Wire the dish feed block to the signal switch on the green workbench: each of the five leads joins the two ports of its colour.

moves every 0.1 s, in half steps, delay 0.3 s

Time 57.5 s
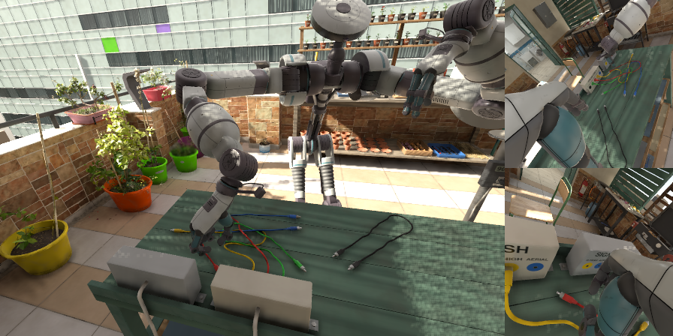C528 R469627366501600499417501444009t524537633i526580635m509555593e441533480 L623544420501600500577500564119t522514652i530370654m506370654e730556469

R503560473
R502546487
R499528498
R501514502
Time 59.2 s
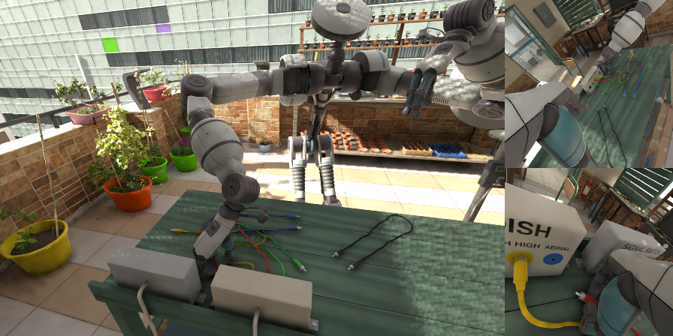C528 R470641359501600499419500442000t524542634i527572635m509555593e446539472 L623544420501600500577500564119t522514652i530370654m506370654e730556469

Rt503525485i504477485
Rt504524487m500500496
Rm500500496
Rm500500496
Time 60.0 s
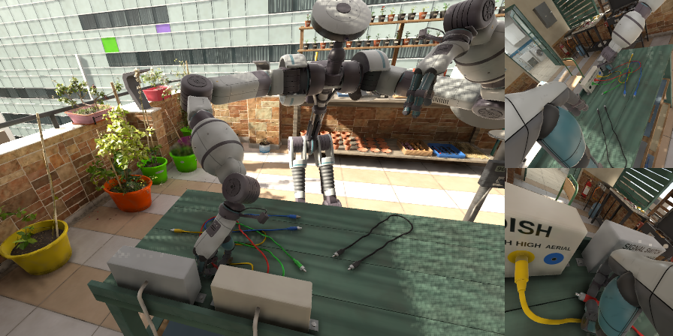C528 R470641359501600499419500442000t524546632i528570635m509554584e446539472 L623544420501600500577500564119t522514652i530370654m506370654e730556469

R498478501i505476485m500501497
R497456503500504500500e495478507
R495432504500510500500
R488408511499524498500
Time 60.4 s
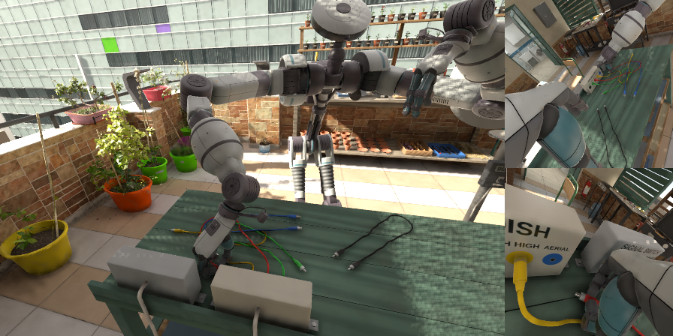C528 R470639360501600499419500442000t523546632i527570635m509554580e446538473 L623544420501600500577500564119t522514652i530370654m506370654e730556469

R477396523499538498500t505524486m500501499
R461402540500550500500
R450420555502556499500
R438452568502558499500e481486530
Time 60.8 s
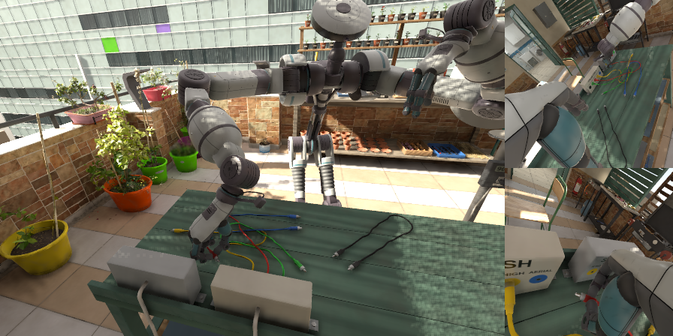C528 R468625361502600498413500451000t523546632i527570635m509555579e444534475 L623544420501600500577500564119t522514652i530370654m506370654e730556469

R428480576500560500500e478496535
R421508577501560502500e479504534
R420530573501558502500
R428554555501550502500
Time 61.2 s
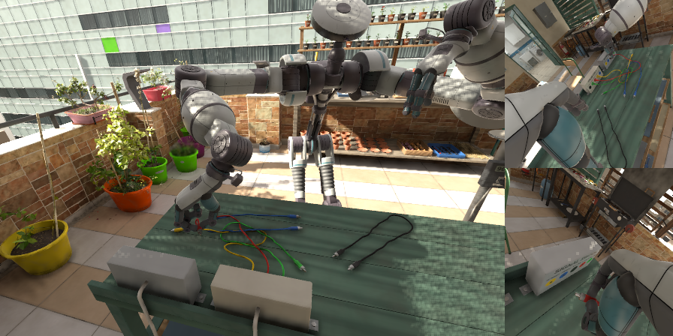C528 R456611375502600496400502492000t523546632i527570635m509556578e439530483 L623544420500600500577500564119t522514652i530370654m506370654e730556469

R444574533501540502500
R464568510501528502500
R482548500501518502500
R493526498
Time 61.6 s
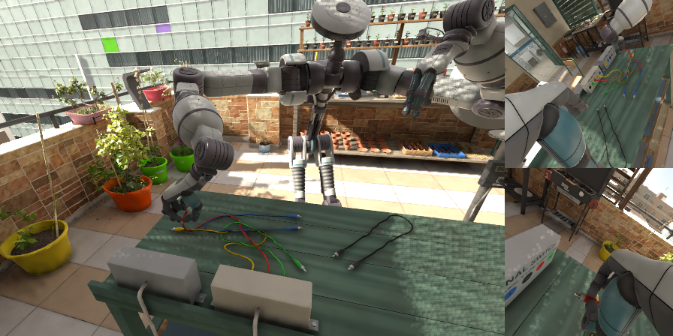C528 R443619386501600495403502524000t523546632i527570635m509556578e436532487 L623544420501600500577500564119t522514652i530370654m506370654e730556469

R497510500500502500500
hold
hold
hold
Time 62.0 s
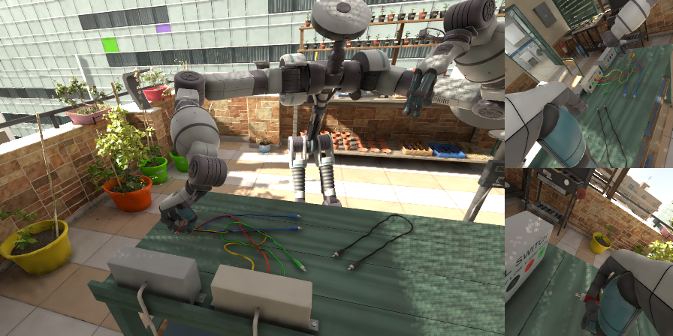C528 R439628386500600496406501535000t523546632i527570635m509556578e438536484 L623544420501600500577500564119t522514652i530370654m506370654e730556469

R490504485
R477506467
R461510441
R453514422e542504436
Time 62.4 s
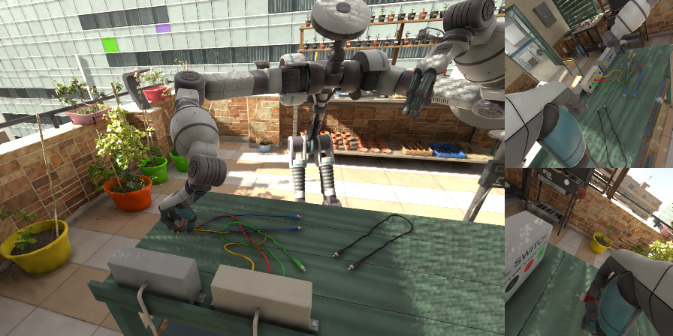C528 R438628385500600496406502535000t523546632i527570635m509556578e438536483 L623544420501600500577500564119t522514652i530370654m506370654e730556469

R461514420
R475510432
R489502457497498503500
R494500478
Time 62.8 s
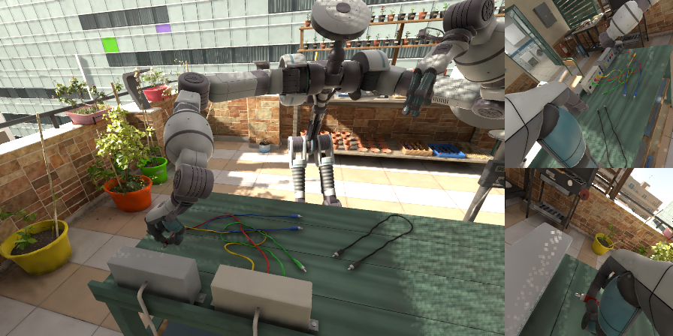C528 R430630372501600497406502535000t523546632i527570635m509556578e446537472 L623544420501600500577499564119t522514652i530370654m506370654e730556469

hold
R499498498
hold
hold
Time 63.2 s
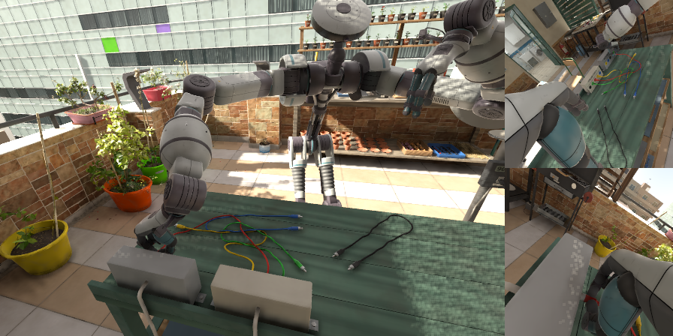C528 R429631365500600496406502534000t523546632i527570635m509556578e450538467 L623544420501600500577500564119t522514652i530370654m506370654e730556469

hold
R498500494
R498500489
R497502484
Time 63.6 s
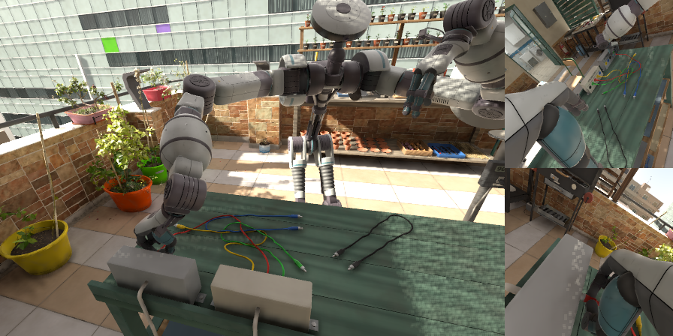C528 R429631365500600495406501534000t523546632i527570635m509556578e450538468 L623544420501600500577500564119t522514652i530370654m506370654e730556469

R498502483
R498500483
R500498479
R502500475
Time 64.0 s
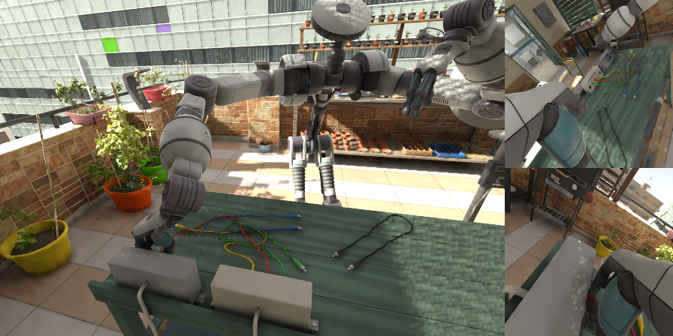C528 R428631363500600495406501534000t523546632i527570636m509556578e452539465 L623544420501600500577500564119t522514652i530370654m506370654e730556469

R503500473500500500500
R504500478
hold
hold
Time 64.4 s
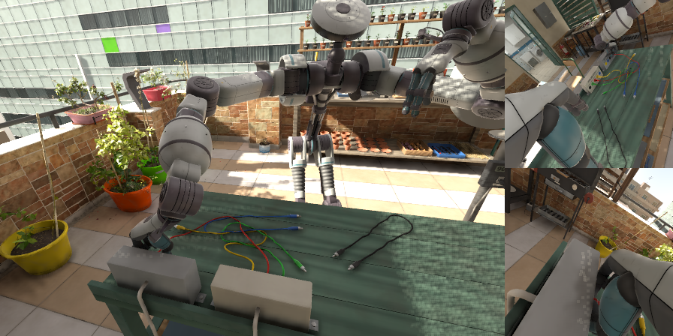C528 R427631361500600496406501535000t521547632i527571636m509556578e454540463 L623544421501600500577500564119t522514652i530370654m506370654e730556468

R502500496
R501500507
R501502507
hold
